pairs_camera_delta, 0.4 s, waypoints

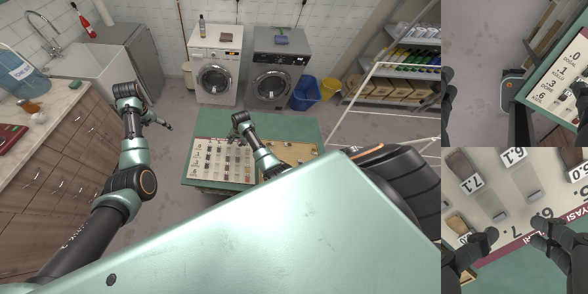R 94 -26 886, 0 43 90, -83 -50 25, 34, tips 0 -26 145, 12 25 147, -12 25 147. L -313 -66 704, 0 50 87, 91 -35 20, 126, tips 0 75 145, 12 -74 147, -12 -74 147. Base. Head -24 60. Camera 829, 0 -50 -87

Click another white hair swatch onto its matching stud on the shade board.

R: position x=+157 y=+15 z=-2 rotation rx=+3.8 ry=+7.7 rz=+7.1 grip=+1 thumb thumb_x=+0 thumb_y=-1 thumb_z=+0 index index_x=+0 index_y=+0 index_z=+0 middle middle_x=+0 middle_y=+0 middle_z=+0 | L: position x=+0 y=+0 z=-1 rotation rx=+0.1 ry=+0.0 rz=+0.0 | base forward=+0 left=+0 turn_left=+0.0
